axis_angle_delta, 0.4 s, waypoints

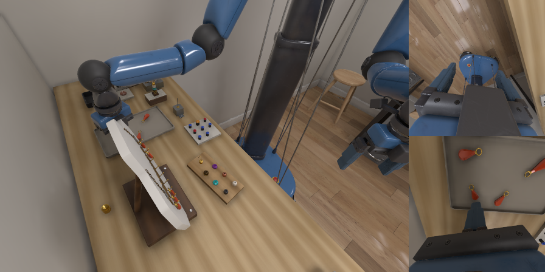R 404 -587 40, 0 0 -100, -86 52 0, 0. L 451 96 121, 0 0 -100, 0 -100 0, 94. Base. Camera 773 -291 509, -67 -6 -74, -13 99 4

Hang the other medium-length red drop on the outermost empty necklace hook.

right position: -0.5 -0.8 -1.0; rotation: 0.01 0.01 1.00 3.3; gripper: 2.3
left position: 0.0 0.0 0.0
base: 0.0 0.0 0.0
